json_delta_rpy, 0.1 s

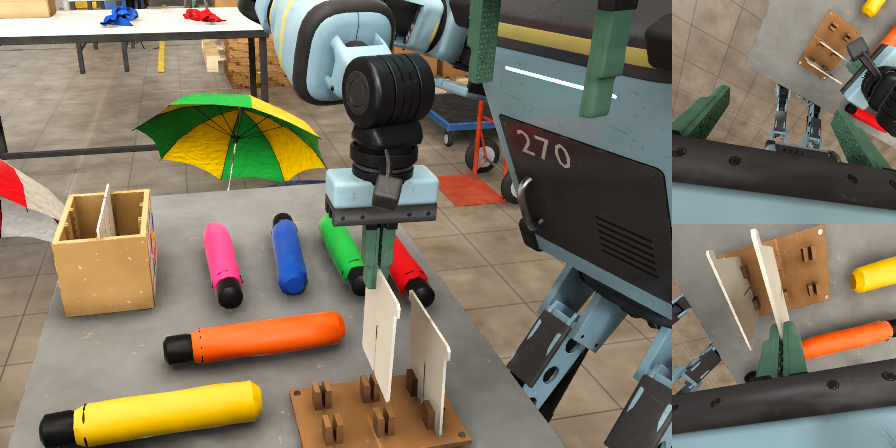R 418 10 183, 3 0 -100, 95 -31 3, 2. L 393 180 431, 0 0 -100, 0 -100 0, 110. Base. Camera 784 550 548, -46 -78 -42, -87 50 1

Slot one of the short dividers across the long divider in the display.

{"right": {"position": {"x": 3.7, "y": -10.1, "z": 20.3}, "rotation": {"roll": 0.2, "pitch": 0.1, "yaw": -2.8}, "grip": 0.00}}
